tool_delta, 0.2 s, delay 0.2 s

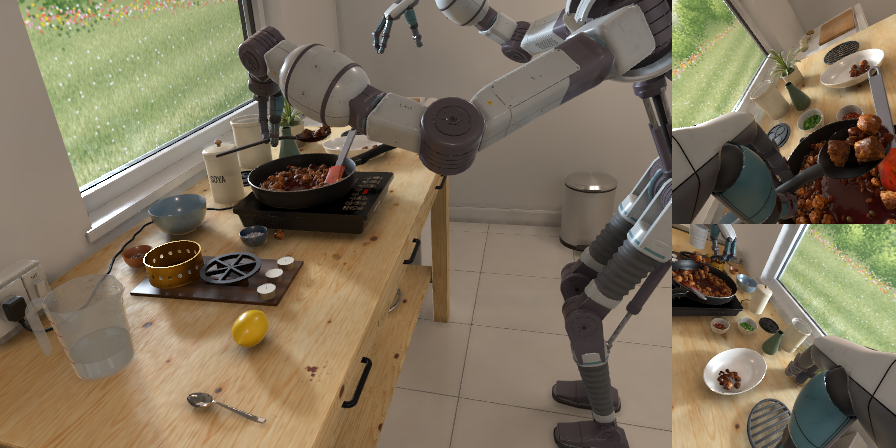R 197 247 1906, 0 100 0, -96 1 -28, 119, tips 21 -14 152, 30 130 154, 6 130 155. L -195 357 1300, -8 100 0, 26 2 -97, 13, tips 21 -39 153, 29 -71 154, 6 -73 154. Base. Camera 1461, -4 43 90, 100 10 0

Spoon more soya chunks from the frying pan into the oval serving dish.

R500500500t500500500i500500500m500500500 L513471500500500497487t503484495i501514495m500503500 B500500500
